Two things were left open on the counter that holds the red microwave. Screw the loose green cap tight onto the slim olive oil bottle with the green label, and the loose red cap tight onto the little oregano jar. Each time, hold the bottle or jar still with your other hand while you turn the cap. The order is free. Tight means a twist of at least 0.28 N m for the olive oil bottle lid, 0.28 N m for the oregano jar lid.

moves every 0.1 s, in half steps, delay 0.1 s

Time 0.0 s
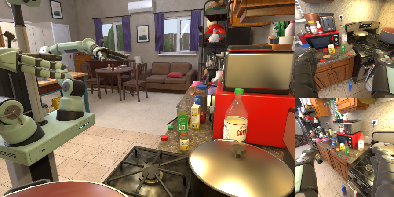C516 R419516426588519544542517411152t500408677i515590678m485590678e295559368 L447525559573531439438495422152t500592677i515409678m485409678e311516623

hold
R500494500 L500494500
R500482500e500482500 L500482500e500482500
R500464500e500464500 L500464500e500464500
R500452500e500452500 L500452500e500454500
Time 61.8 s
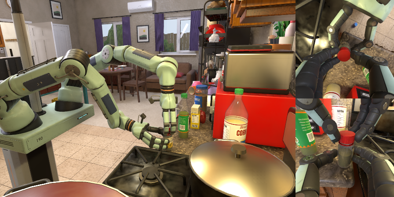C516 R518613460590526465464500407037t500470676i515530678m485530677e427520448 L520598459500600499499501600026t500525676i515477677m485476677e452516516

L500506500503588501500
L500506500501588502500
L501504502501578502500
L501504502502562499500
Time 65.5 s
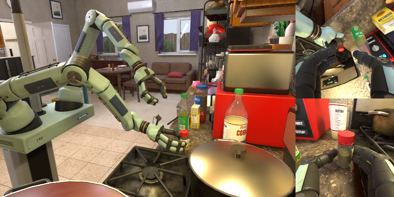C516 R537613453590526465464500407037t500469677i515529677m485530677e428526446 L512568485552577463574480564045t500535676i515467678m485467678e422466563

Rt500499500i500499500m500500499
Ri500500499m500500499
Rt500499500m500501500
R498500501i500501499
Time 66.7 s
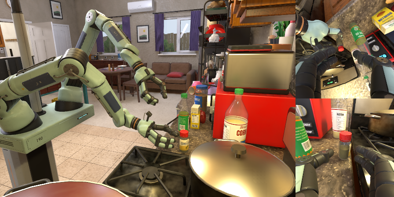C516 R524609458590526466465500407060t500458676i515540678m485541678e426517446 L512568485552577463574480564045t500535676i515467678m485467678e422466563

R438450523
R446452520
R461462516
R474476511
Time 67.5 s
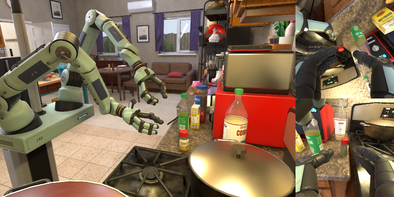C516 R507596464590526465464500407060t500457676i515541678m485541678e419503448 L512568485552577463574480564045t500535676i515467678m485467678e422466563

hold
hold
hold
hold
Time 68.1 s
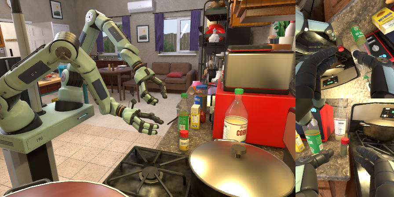C516 R507596464590526465464500407060t500457676i515541678m485541678e419503448 L512568485552577463574480564045t500535676i515467678m485467678e422466563

done
